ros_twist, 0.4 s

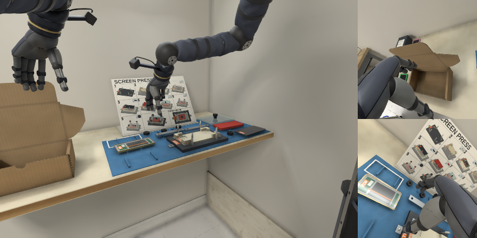R 464 -255 153, 0 0 -100, 81 -58 0, 86, tips 15 -4 125, 24 97 126, 7 97 125, -10 41 66, -21 39 59. L 595 30 267, 0 0 -100, -100 0 0, 96, tips 15 12 123, 21 -106 124, 4 -106 125, -13 -107 122, -28 -104 102. Camera 82 308 301, 43 -86 -27, -90 -44 -3

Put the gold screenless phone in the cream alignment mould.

right_twist: {linear: {x: 0.057, y: 0.036, z: -0.064}, angular: {x: 0.00, y: -0.01, z: 0.04}}
right_gripper: {position: 0.086}
right_thumb: {thumb_x: 0.000, thumb_y: 0.000, thumb_z: 0.000}
right_index: {index_x: 0.000, index_y: 0.000, index_z: 0.000}
right_middle: {middle_x: 0.000, middle_y: 0.000, middle_z: 0.000}
right_ring: {ring_x: 0.000, ring_y: 0.000, ring_z: 0.000}
right_little: {little_x: 0.000, little_y: 0.000, little_z: 0.000}
left_twist: {linear: {x: 0.000, y: 0.000, z: 0.000}, angular: {x: 0.00, y: 0.00, z: 0.00}}
left_gripper: {position: 0.096}
left_thumb: {thumb_x: 0.000, thumb_y: 0.000, thumb_z: 0.000}
left_index: {index_x: 0.000, index_y: 0.000, index_z: 0.000}
left_middle: {middle_x: 0.000, middle_y: 0.000, middle_z: 0.000}
left_ring: {ring_x: 0.000, ring_y: 0.000, ring_z: 0.000}
left_little: {little_x: 0.000, little_y: 0.000, little_z: 0.000}
